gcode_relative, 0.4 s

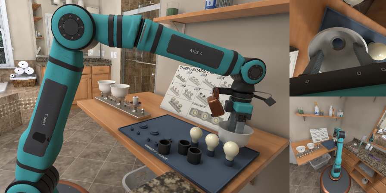R 776 -158 880, -1 0 -100, -47 -88 0, 74. Base. Camera 299 -630 1156, 26 93 -26, 96 -26 5

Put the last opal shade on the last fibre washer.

G91 G1 X-36.8 Y56.4 Z47.8 A0.0 B0.0 C0.0 S78.0
